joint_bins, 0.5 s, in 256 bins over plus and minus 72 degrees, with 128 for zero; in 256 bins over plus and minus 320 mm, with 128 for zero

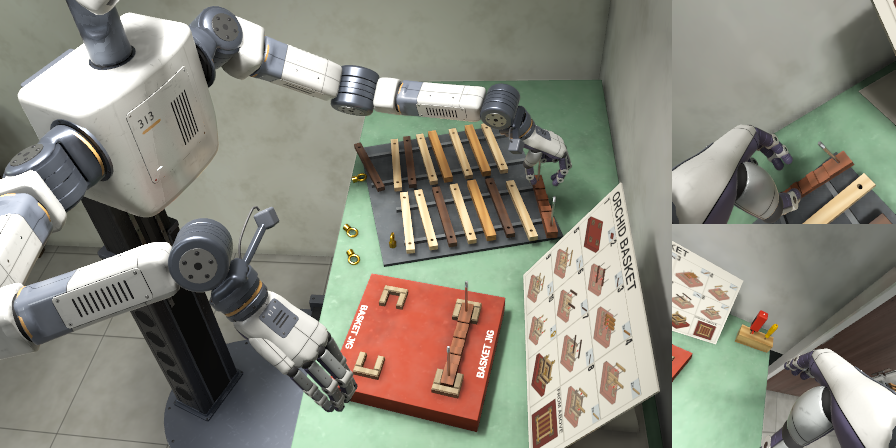R joints 106 61 -93 102 -105 71 -136, 600 -301 429, 0 0 -100, 100 0 0, 96, tips 15 -12 123, 21 106 124, 4 106 125, -13 107 122, -28 104 102. L joints 39 36 -17 59 23 -61 26, 675 499 124, -1 -1 -100, -88 -47 1, 32, tips 15 -24 124, 23 -71 126, 6 -70 125, -10 -40 66, -21 -39 59. Torso joints 840. Base. Camera 968 -679 1198, -43 57 -70, 86 49 -12

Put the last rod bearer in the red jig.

128 128 128 128 128 128 128 255 128 128 128 128 128 128 128 128 128 128 128 128 128 128 128 130 123 127 106 127 145 123 84 128 128 128 128 128 128 128 128 128 128 128 128 128 128 128 128 128 128 128
